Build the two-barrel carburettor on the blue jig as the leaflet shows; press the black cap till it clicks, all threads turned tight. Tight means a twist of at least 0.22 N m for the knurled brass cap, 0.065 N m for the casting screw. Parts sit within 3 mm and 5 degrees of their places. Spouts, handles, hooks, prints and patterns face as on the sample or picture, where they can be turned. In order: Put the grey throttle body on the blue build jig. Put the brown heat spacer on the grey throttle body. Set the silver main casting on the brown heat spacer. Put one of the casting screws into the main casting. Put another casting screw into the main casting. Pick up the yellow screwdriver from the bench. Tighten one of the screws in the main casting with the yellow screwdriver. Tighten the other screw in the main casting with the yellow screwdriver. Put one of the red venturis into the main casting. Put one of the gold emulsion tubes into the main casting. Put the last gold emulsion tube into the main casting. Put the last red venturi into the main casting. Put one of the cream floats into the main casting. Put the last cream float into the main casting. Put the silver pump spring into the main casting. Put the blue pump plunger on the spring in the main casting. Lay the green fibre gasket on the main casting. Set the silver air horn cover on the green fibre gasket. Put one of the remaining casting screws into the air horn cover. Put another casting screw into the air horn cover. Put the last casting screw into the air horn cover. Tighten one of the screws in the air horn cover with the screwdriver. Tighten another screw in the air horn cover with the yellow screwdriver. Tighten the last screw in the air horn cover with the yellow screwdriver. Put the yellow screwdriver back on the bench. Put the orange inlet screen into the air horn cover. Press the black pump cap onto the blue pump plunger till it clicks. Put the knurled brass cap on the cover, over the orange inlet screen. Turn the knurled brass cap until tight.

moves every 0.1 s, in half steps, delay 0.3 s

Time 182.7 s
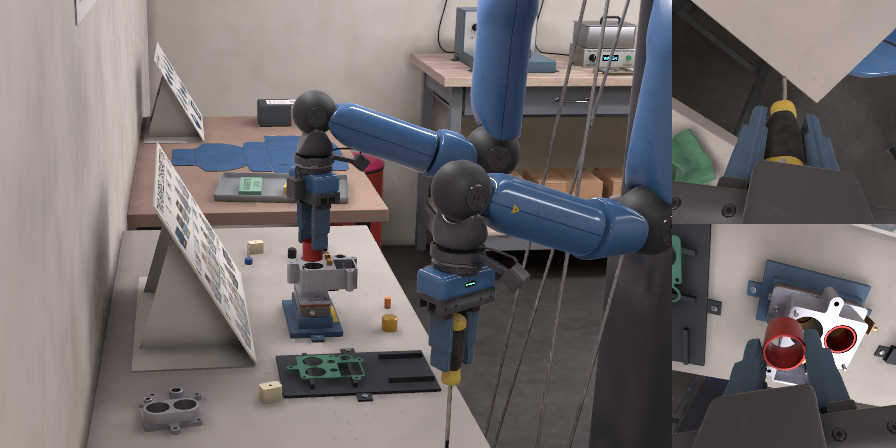C517 R495641692500600500451500587035e573600699 L542639565500600500580500561029e612599599

R499506504
hold
hold
hold
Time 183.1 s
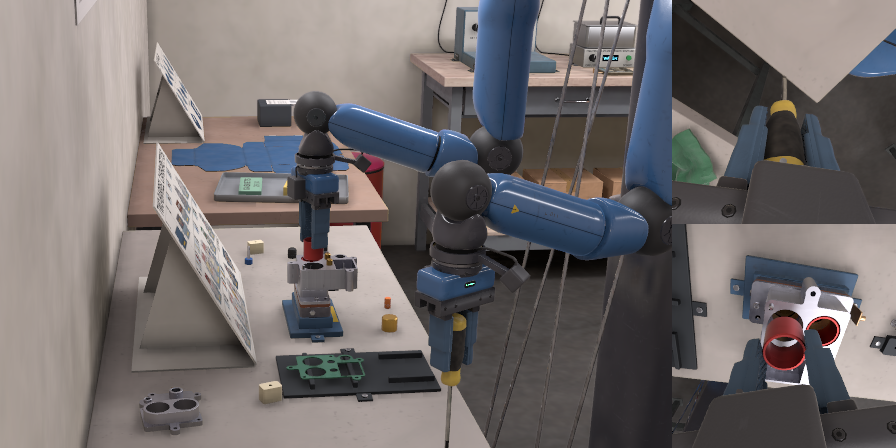C517 R495642695500600500454500589035e574600699 L542639565500600500580500561029e612599599

R500510500
R502522500500502500500
R502522500
R500516500
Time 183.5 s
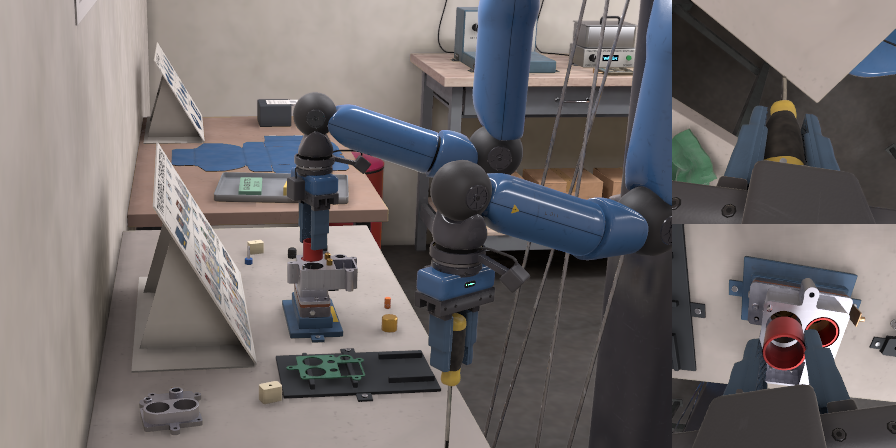C517 R495644695500600500454500589035e574600699 L542639565500600500580500561029e612599599

hold
R500504500
R500500500
hold
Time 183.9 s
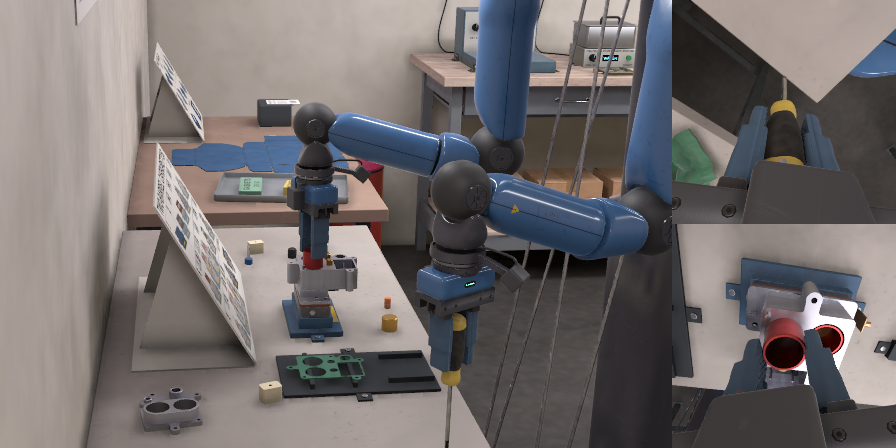C517 R495647695500600500455500589035e574600699 L542639565500600500580500561029e612599599

hold
hold
R500508500
R500518500
R500522500
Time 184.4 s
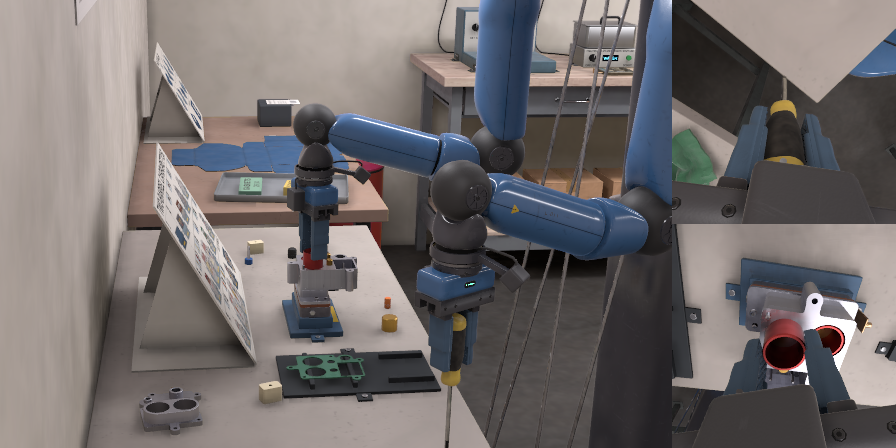C517 R495647695500600500455500589035e574600699 L542639565500600500580500561029e612599599

R500520500
R500512500
hold
hold
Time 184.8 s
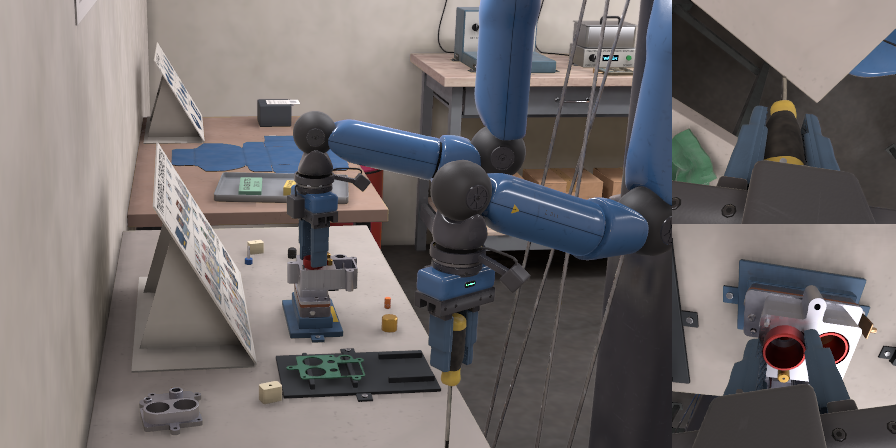C517 R495652695500600500455500589035e575600699 L542639565500600500580500561029e612599599

hold
R500500500500500500510
R500500500500500500507
hold
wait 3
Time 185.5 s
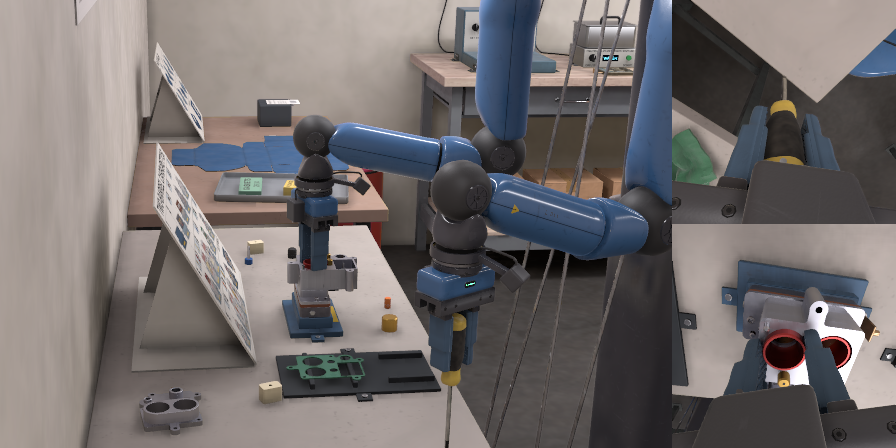C517 R495652695500600500455500589040e575600699 L542639565500600500580500561029e612599599

R500496500
R500490500
R500478492
R497462479
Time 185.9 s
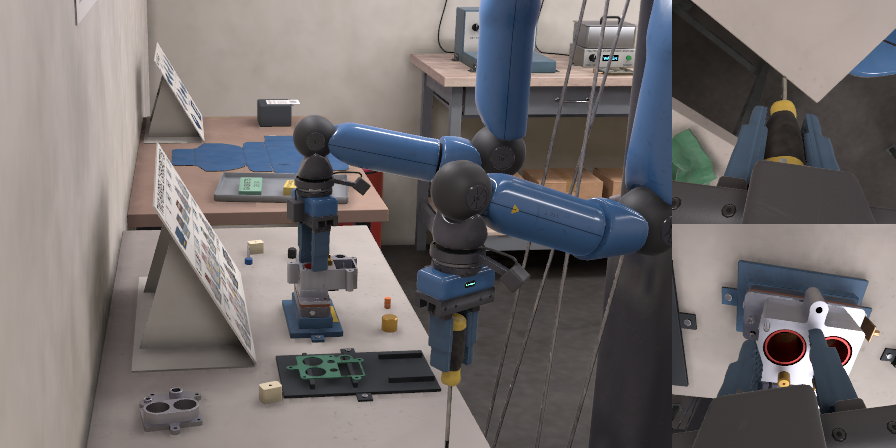C517 R495652695500600500455500589042e575600699 L542639565500600500580500561029e612599599

R491460453500500500496
R484476420
R479488396
R478496386
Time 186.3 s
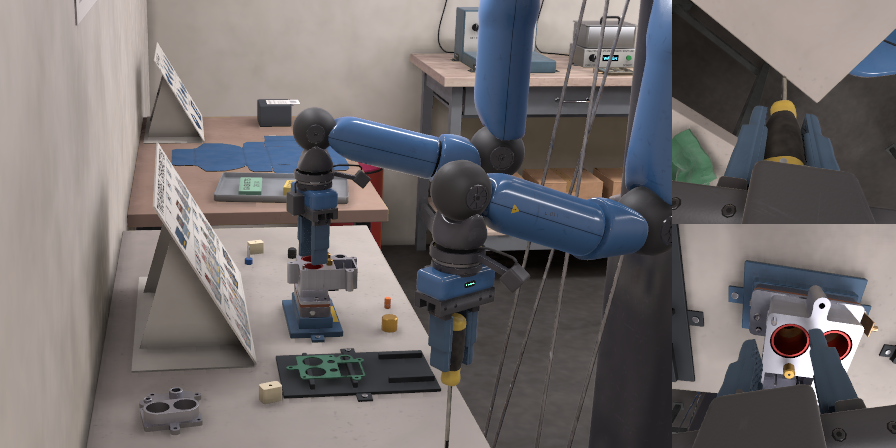C517 R495647693500600500455500589042e574600699 L542639565500600500580500561029e612599599

R479500382
R479502382
R478508384
R478518386
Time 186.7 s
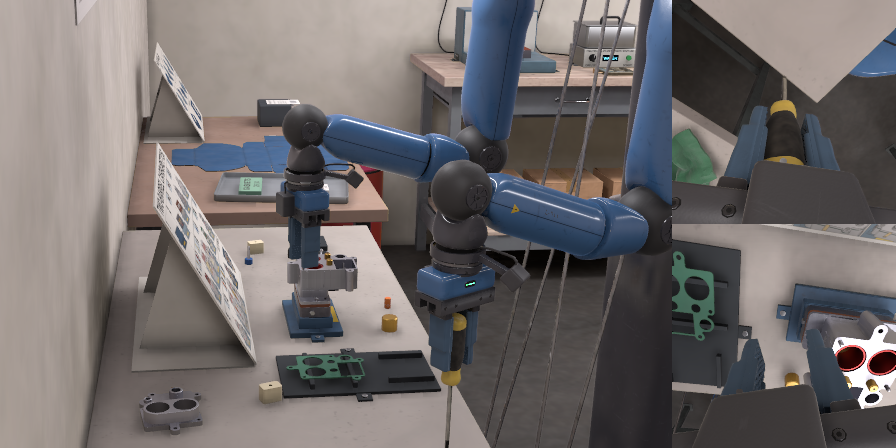C517 R490644669500600501455499589038e563599695 L542639565500600500580500561029e612599599

R479534390
R479552396
R482562409
R485562426
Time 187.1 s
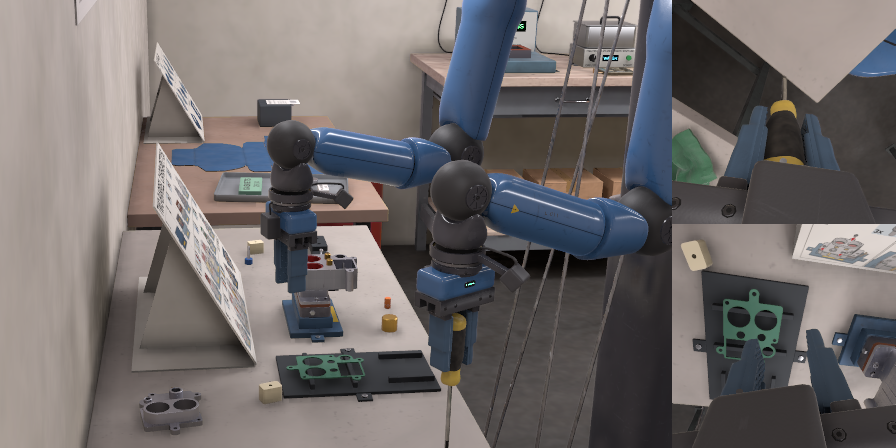C517 R485647644500600501455499589038e551596685 L542639565500600500580500561029e612599599

R488552446
R492538463
R495524478
R499514487
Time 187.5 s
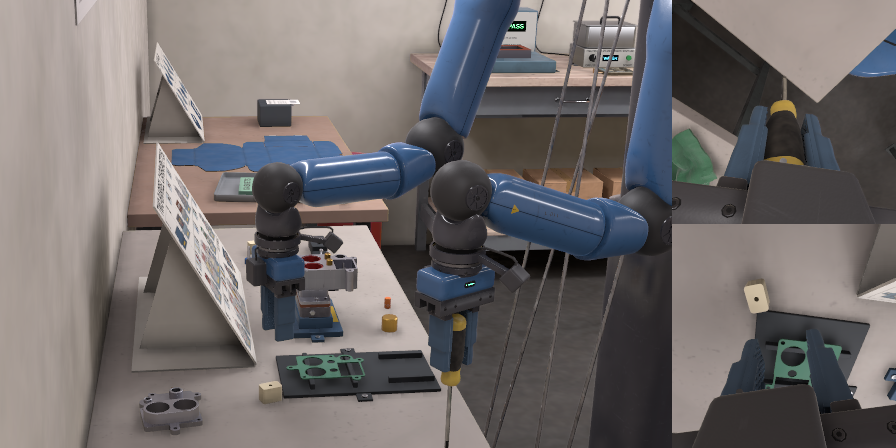C517 R482659627500600501455500589038e544592676 L542639565500600500580500561029e612599599

R498508491
R499506496
R499504498
hold
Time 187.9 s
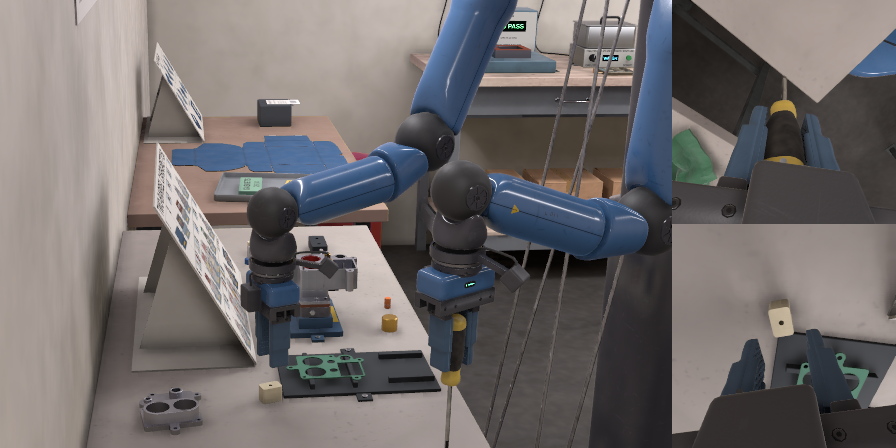C517 R481665621500600500455500589038e540590672 L542639565500600500580500561029e612599599

hold
hold
R500526502
R498550501
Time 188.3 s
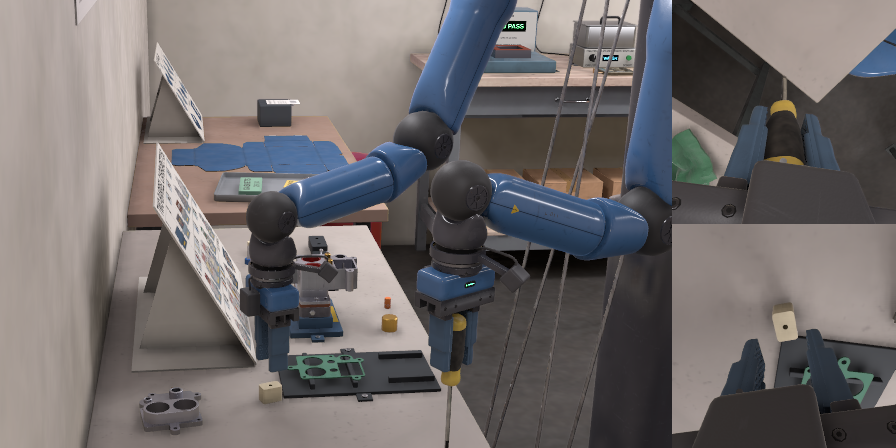C517 R481666620500600500455500589038e540589671 L542639565500600500580500561029e612599599

R498550501
R498538500
R500522500
hold
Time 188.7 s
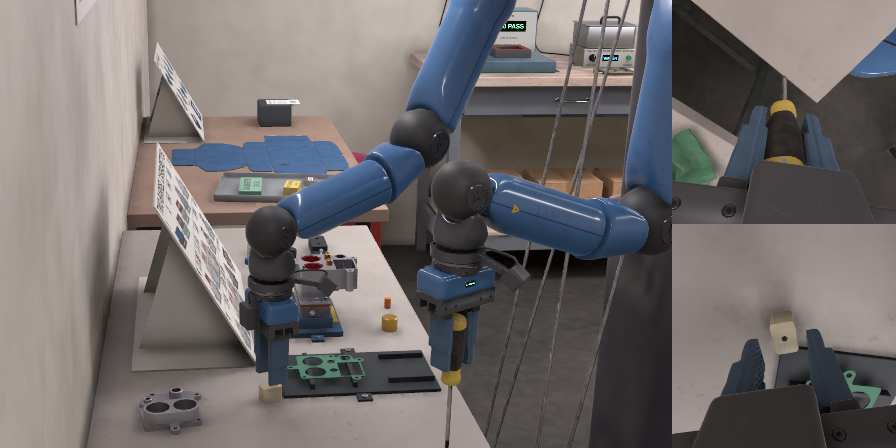C517 R480673620500600500455500589038e538588670 L542639565500600500580500561029e612599599

hold
R502498500500500500497
hold
R500500500
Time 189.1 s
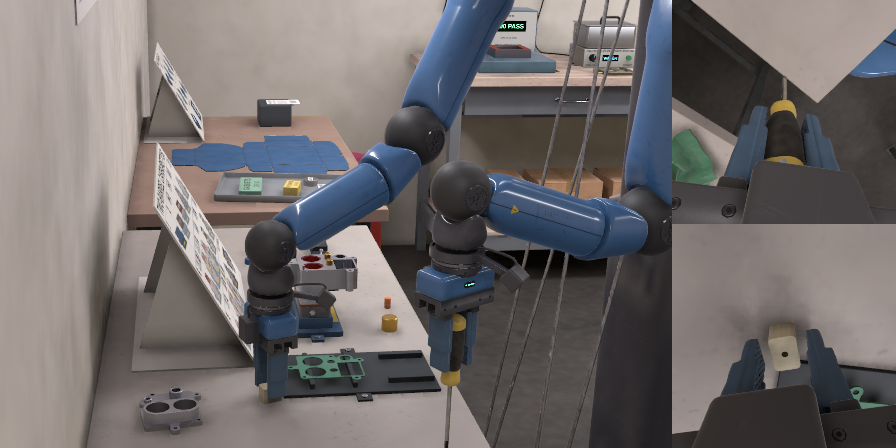C517 R480677620500600500455500589038e536587668 L542639565500600500580500561029e612599599

hold
hold
hold
hold
hold
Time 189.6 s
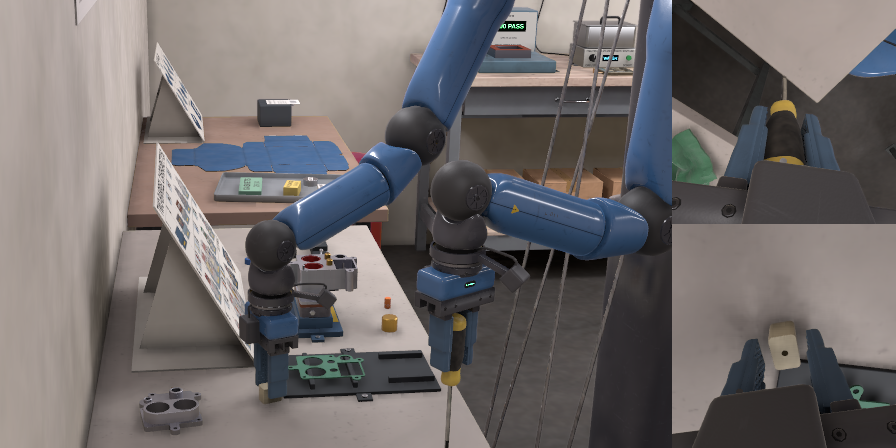C517 R480677620500600500455500589038e536587668 L542639565500600500580500561029e612599599

R500500500500500500497
hold
R500500500500500500497
hold
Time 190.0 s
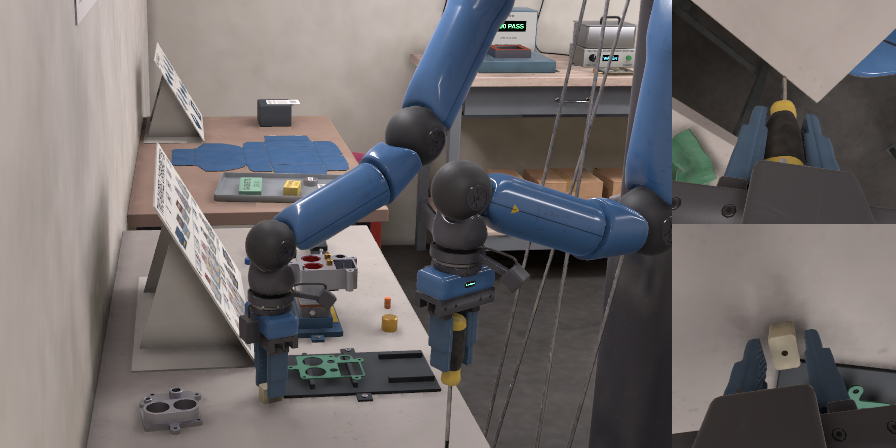C517 R480677620500600500455500589032e536586668 L542639565500600500580500561029e612599599

R500498500500500500497
hold
R500500500500500500497
hold
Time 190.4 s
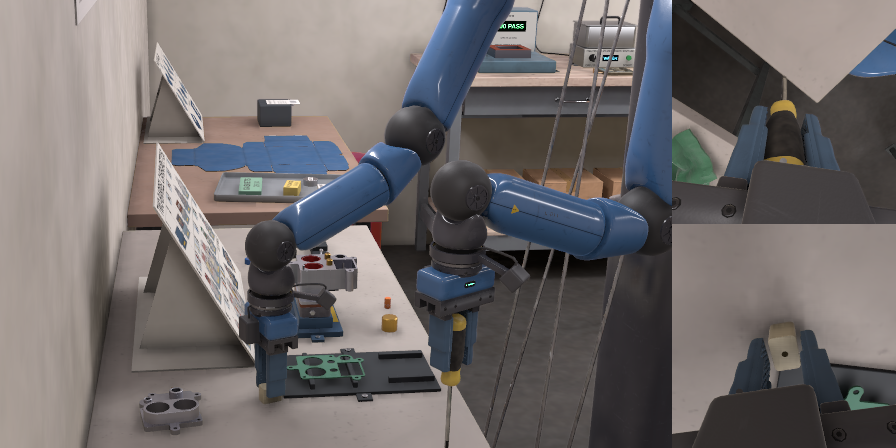C517 R480677620500600500455500589026e536586668 L542639565500600500580500561029e612599599

R500500500500500500497
R500498500
R502498500500500500497
hold
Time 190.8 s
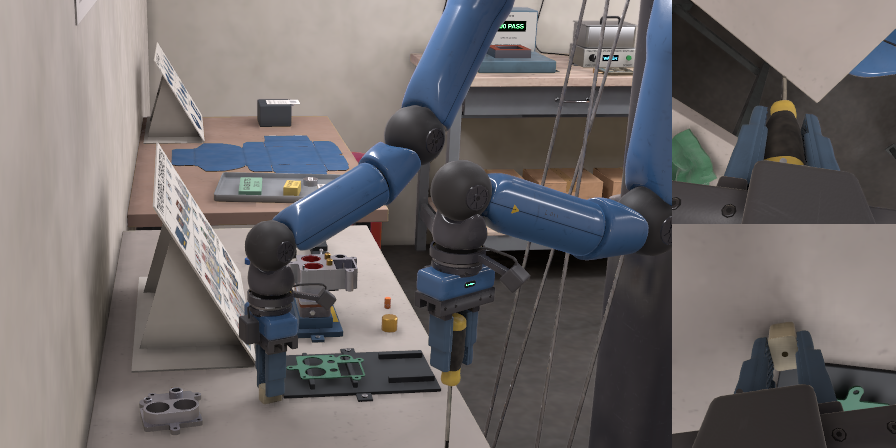C517 R480677620500600500455500589021e536586668 L542639565500600500580500561029e612599599

hold
hold
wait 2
R500490500
R501476504
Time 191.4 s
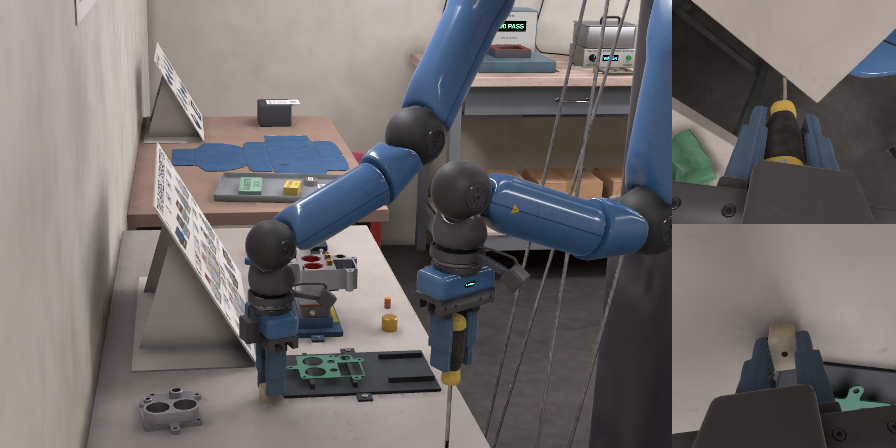C517 R480677620500600500455500589021e536586668 L542639565500600500580500561029e612599599

R506458518500504500500
R515444539500506500500
R527442568500508500500
R536448593500510500500
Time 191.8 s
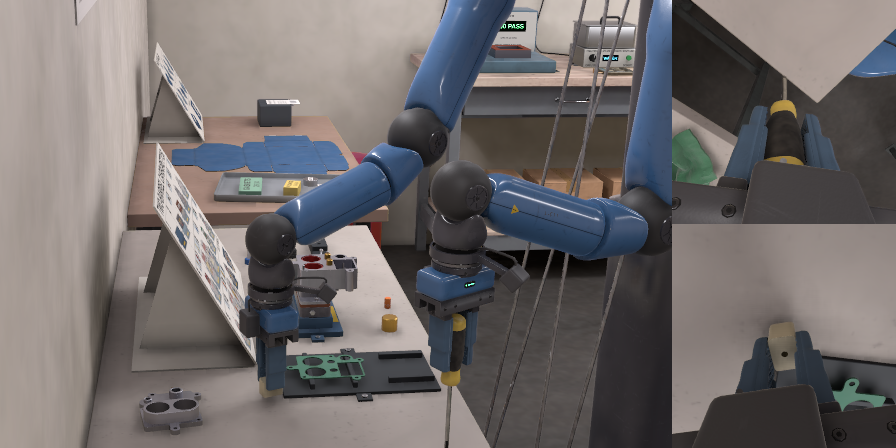C517 R481673621500600500455500590021e537587669 L542639565500600500580500561029e612599599

R541456604500512500500
R542462607500514500500
R542464607502516500500
R541464606502516499500
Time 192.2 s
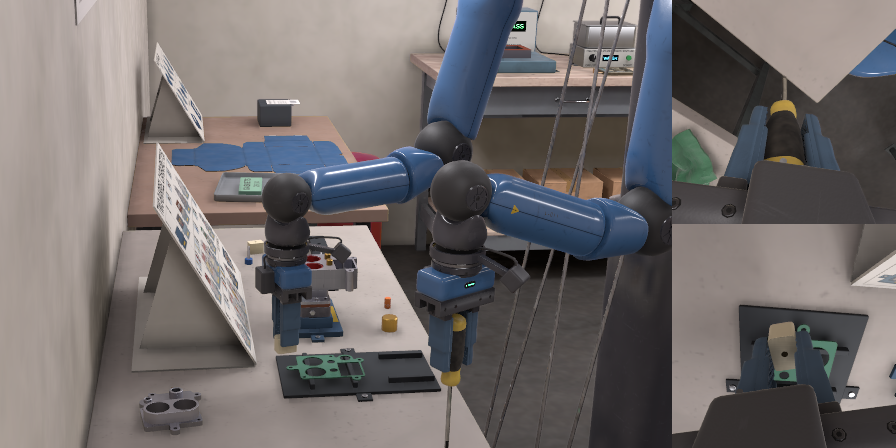C517 R488660640500600499463500593021e553597686 L542639565500600500580500561029e612599599

R541464606500514498500
R542464609500514500500
R542462609502514500500
R541464606502514499500
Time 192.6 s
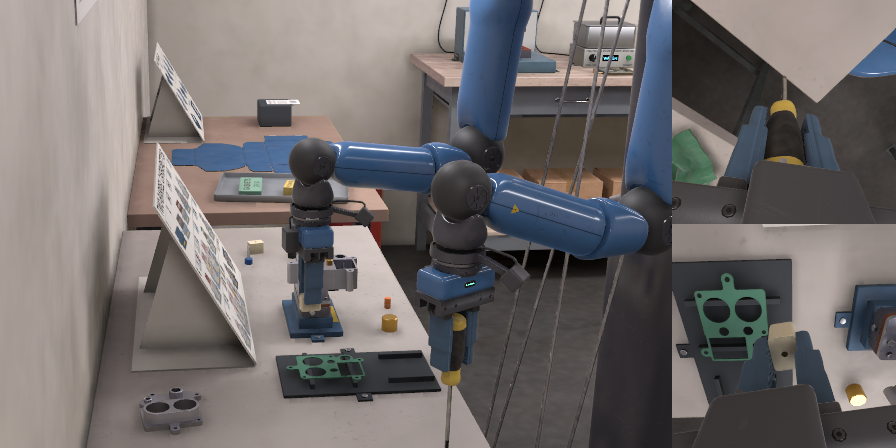C517 R497652663500600499474501596021e569600697 L542639565500600500580500561029e612599599

R537472595502510499500
R532480582502508500500
R523492561502506500500
R515502541
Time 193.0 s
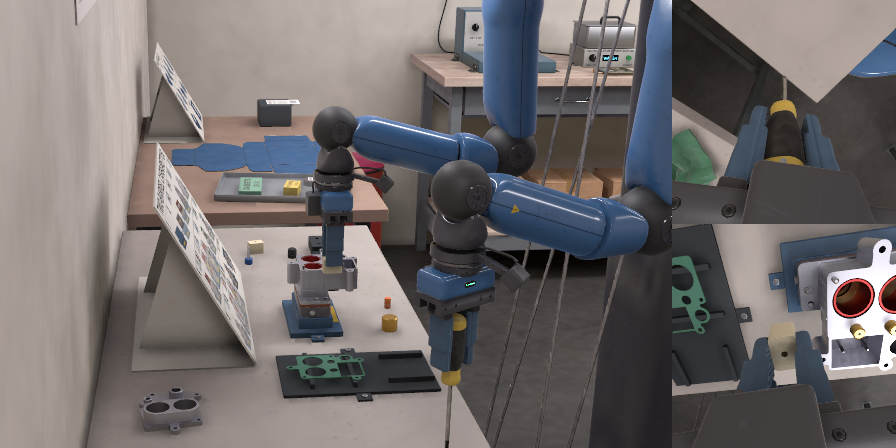C517 R506644685500600499483501599021e583599701 L542639565500600500580500561029e612599599

R509508523502502499500
R504510511
R501508506500502500500
R501506502
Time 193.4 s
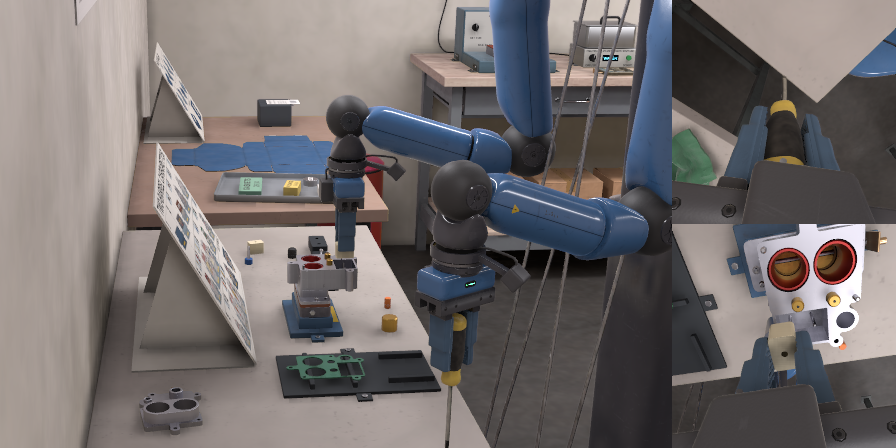C517 R509644695500600500486500599021e588598700 L542639565500600500580500561029e612599599

hold
hold
hold
R500510500
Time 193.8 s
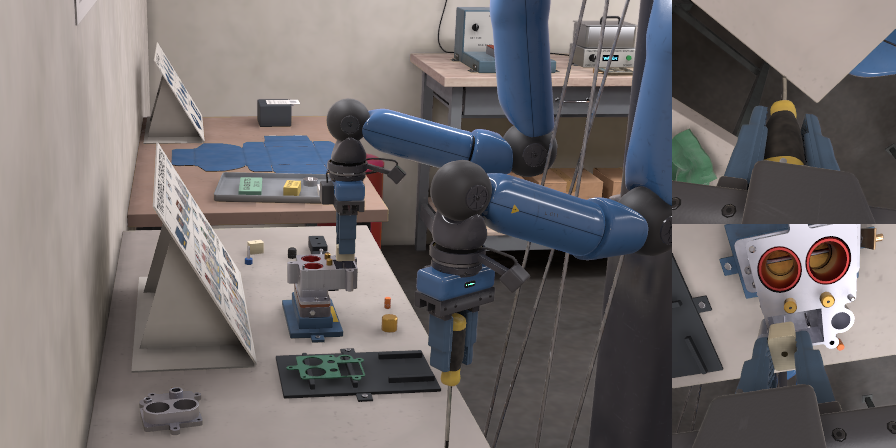C517 R510645696500600500487500599021e589598700 L542639565500600500580500561029e612599599

R502522500
R502522500
R500516502
R500508502
R500502500
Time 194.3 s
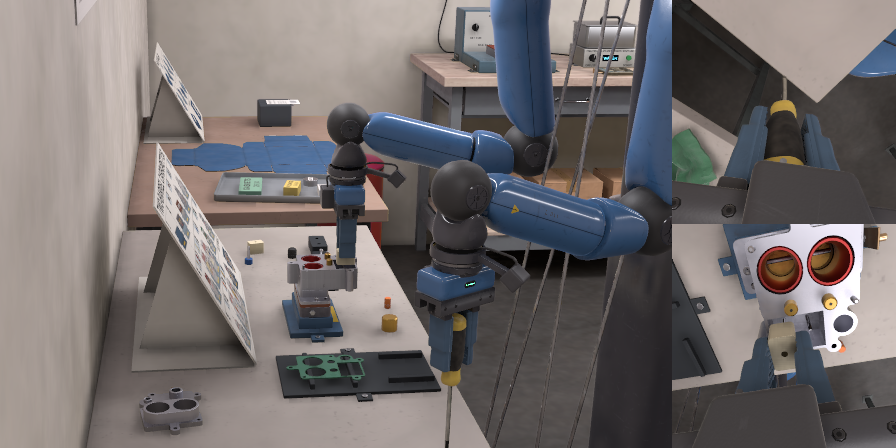C517 R510648696500600500487500599021e589598700 L542639565500600500580500561029e612599599

hold
hold
R500508500
R500516500
R500512500
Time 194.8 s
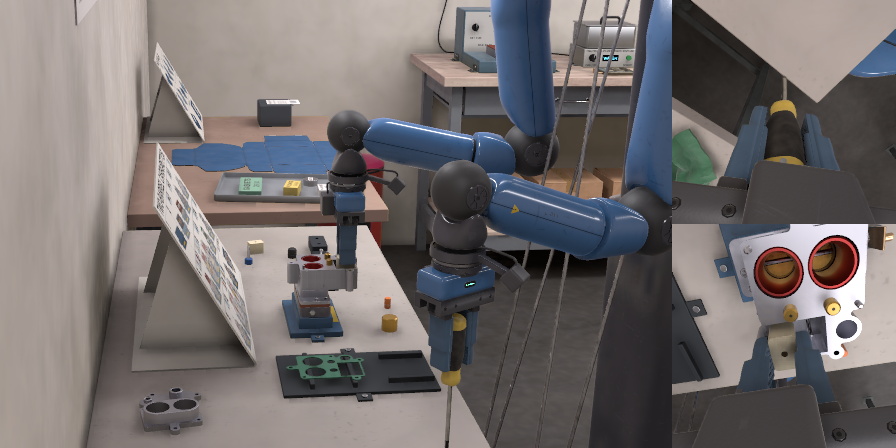C517 R510650696500600500487500599021e589598700 L542639565500600500580500561029e612599599

hold
hold
R502500500500500500507
hold
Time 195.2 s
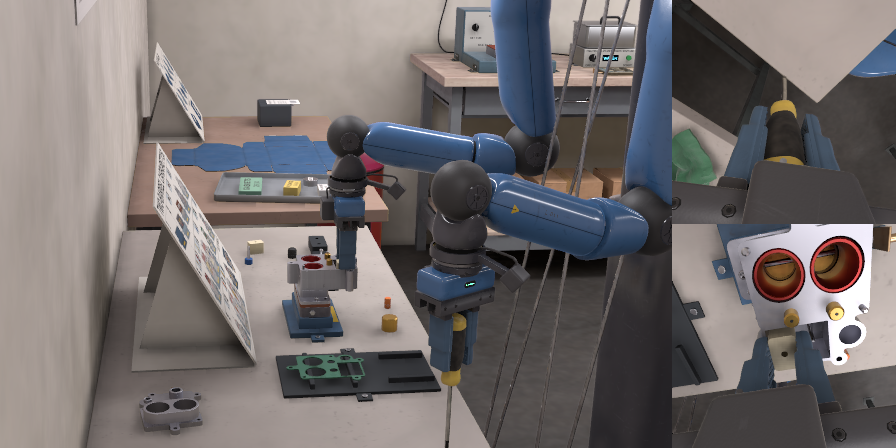C517 R510652696500600500487500599021e589598700 L542639565500600500580500561029e612599599

hold
hold
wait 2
R500496500
R500480500
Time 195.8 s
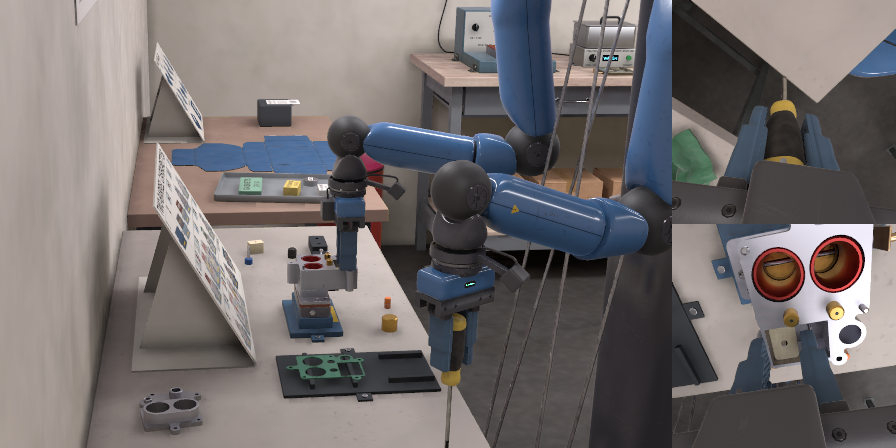C517 R510652696500600500487500599028e590598700 L542639565500600500580500561029e612599599

R500464500
R500466500
R500476500
R500486500
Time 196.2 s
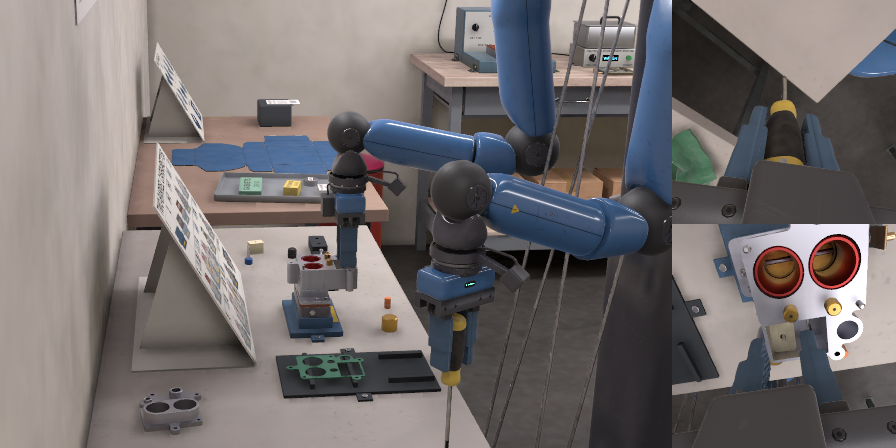C517 R510648696500600500487500599028e589598700 L542639565500600500580500561029e612599599

R498492500
hold
hold
R502500500
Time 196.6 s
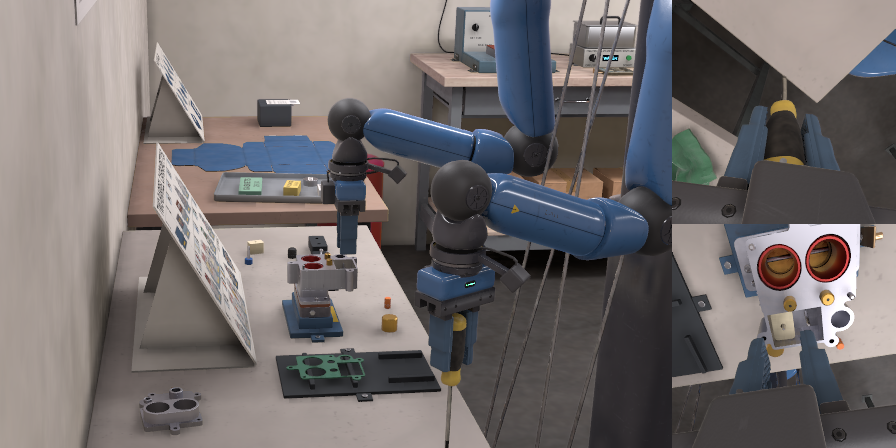C517 R510645696500600500487500599028e589598700 L542639565500600500580500561029e612599599

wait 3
B499498500
B497491500
B494480500
B491470500
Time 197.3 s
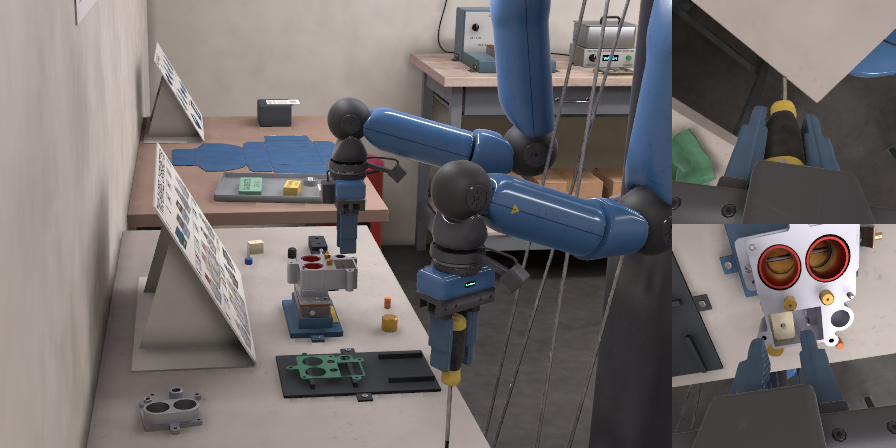C517 R510645696500600500487500599028e589598700 L542639565500600500580500561029e612599599

B489463500
B487460500
B487459500
B488462499
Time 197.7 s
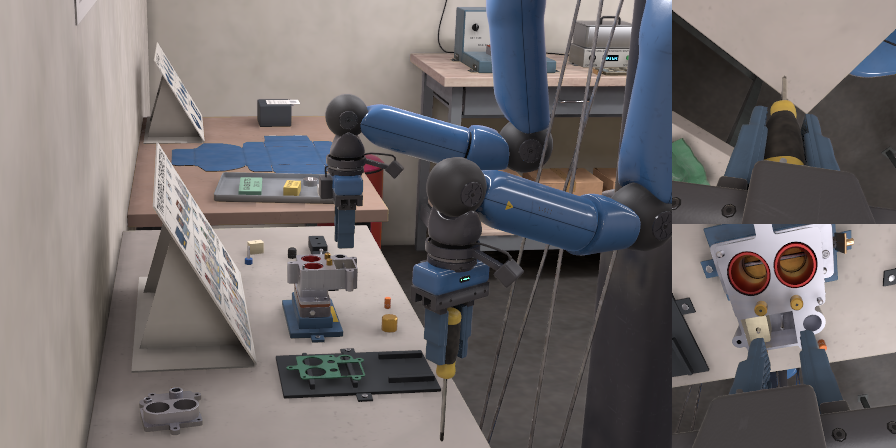C517 R508644707500600500487500599028e587598712 L540640576500600500580500561029e610599611

B490468499
B493477500
B496486501
hold
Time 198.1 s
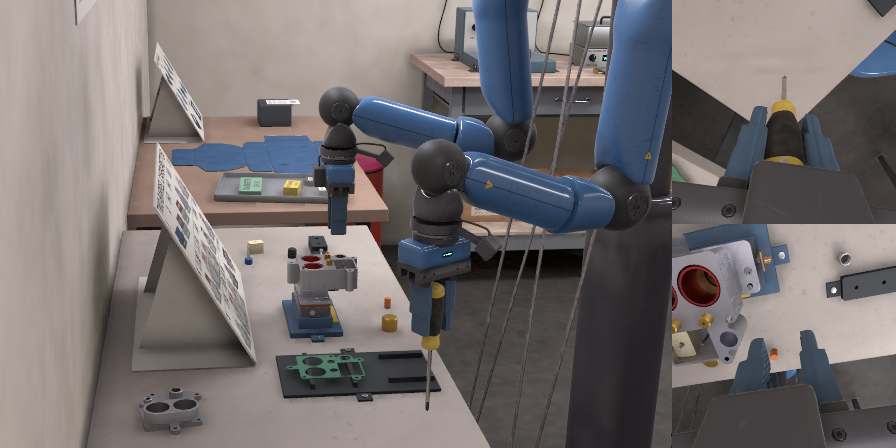C517 R505645727500600499487501599028e584598730 L537639596500600499580500560029e608599629

hold
hold
hold
hold
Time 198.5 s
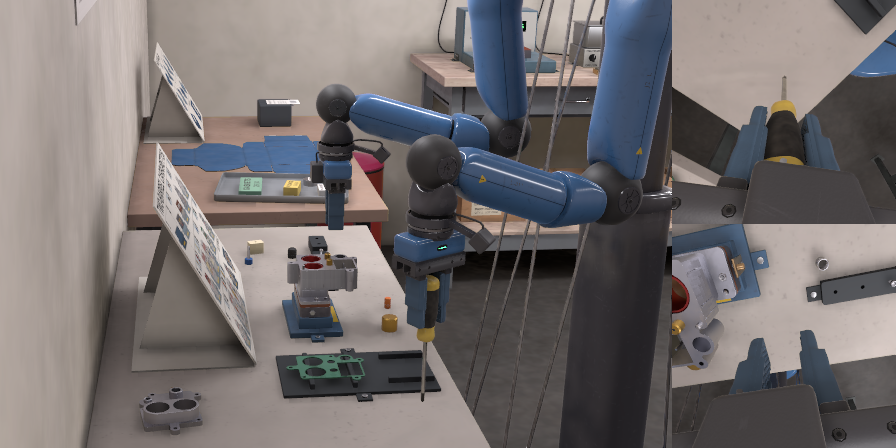C517 R505645730500600499487501599028e584598734 L537639599500600499580500560029e607599632

hold
hold
hold
hold
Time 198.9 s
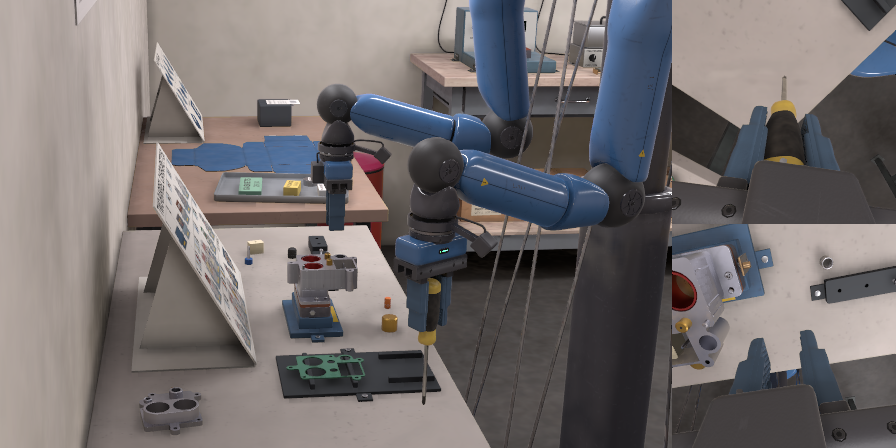C517 R505645729500600500487500599028e584598733 L537639598500600500580500561029e607599632

hold
R487506522500498500510
R470516550500496500500
R451524577500492500500
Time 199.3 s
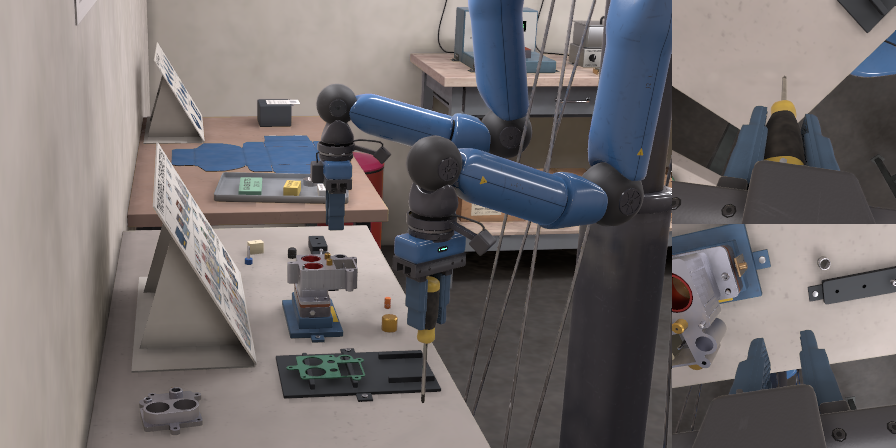C517 R505645729500600500487500599028e584598733 L537639598500600500580500560029e607599632

R439528594500488500500
R435532602500488500500
R434532604502486500500
R436530604502486500500
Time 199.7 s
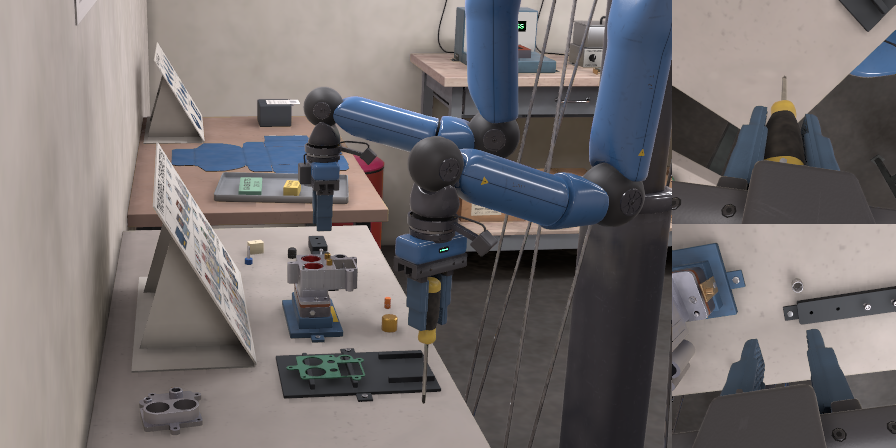C517 R495650744500600499481501598038e573599731 L537639598500600500580500560029e607599632

R436530604502486500500
R434530604501486502500
R435530602501486502500
R440528595502488500500
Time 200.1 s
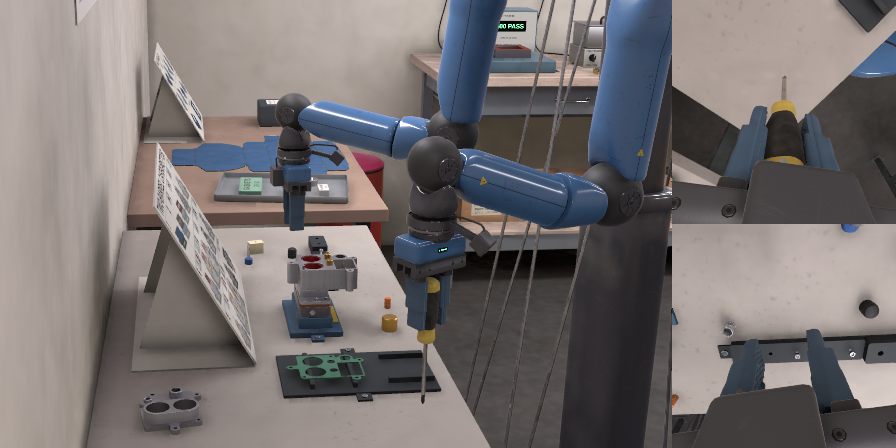C517 R483656764501600499473501596038e559599735 L537639598500600500580500560029e607599632

R447524584502490500500
R459518562502492500500
R472512541
R484506525
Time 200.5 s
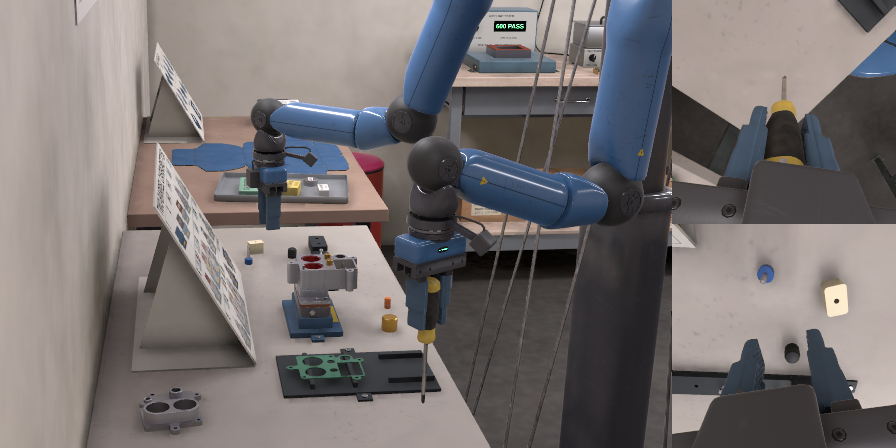C517 R470663786501600499463501593038e541595746 L537639598500600500580500560029e607599632

R490502514501498502500
R494502509
R497502505500500500500
hold
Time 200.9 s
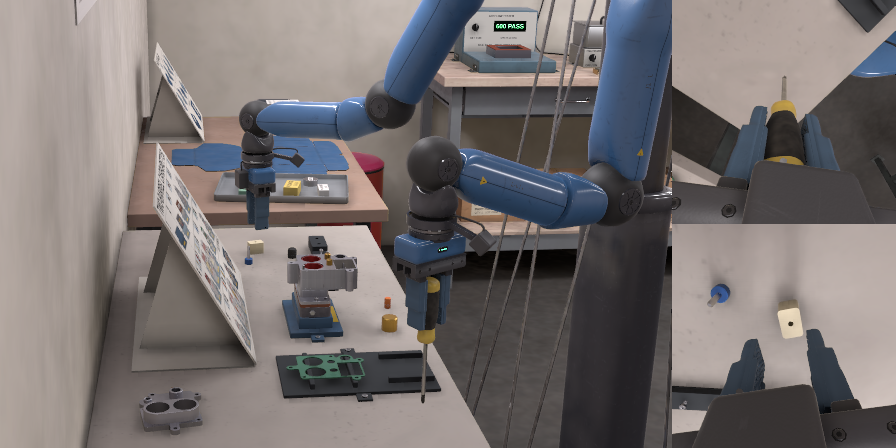C517 R464665795500600500460500592038e531589754 L537639598500600500580500560029e607599632

hold
hold
hold
hold
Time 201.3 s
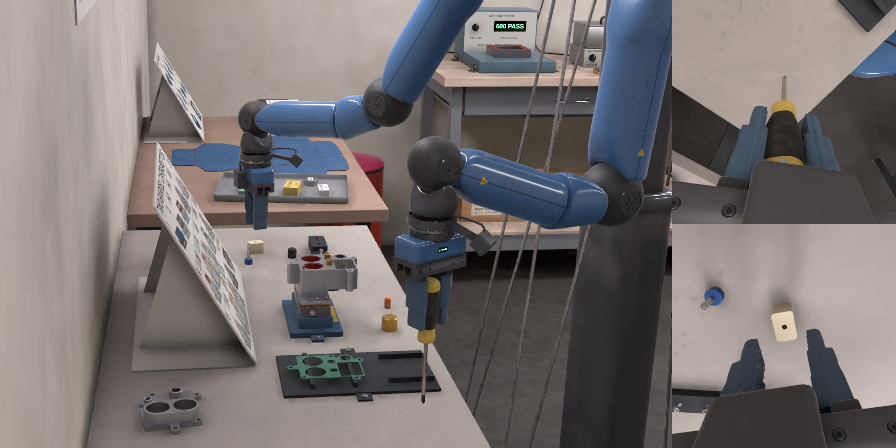C517 R463666795500600500460500592038e530589755 L537639598500600500580500560029e607599632

R502498500
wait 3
R498526501
R496550501
R498552500
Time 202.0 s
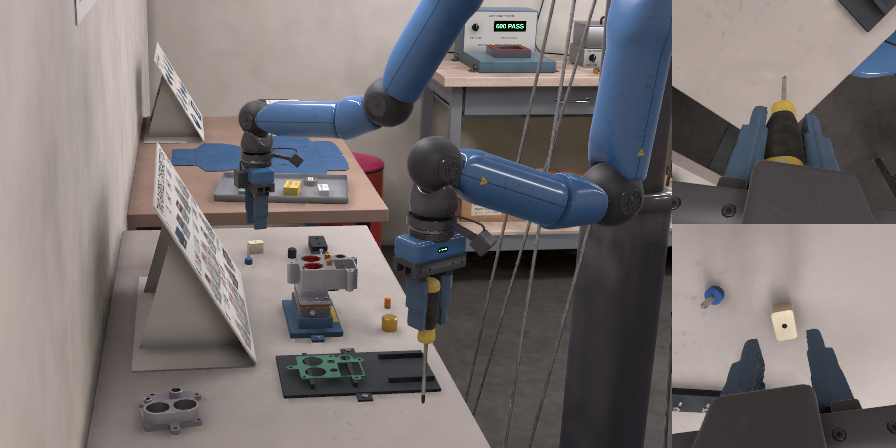C517 R464666795500600500460500592038e530589755 L537639598500600500580500560029e607599632

R500540500
R500522500
hold
hold
